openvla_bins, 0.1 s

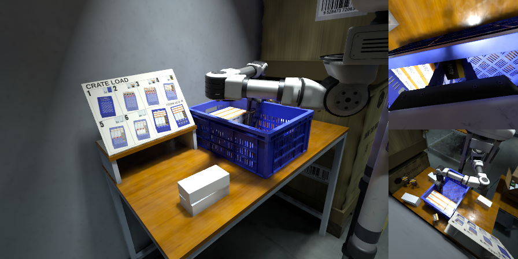R 302 -88 1079, 0 88 48, 61 37 -70, 39. Base. Camera 1327, -9 -92 -39

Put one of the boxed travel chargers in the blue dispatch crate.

128 129 133 128 127 128 82 128 128 128
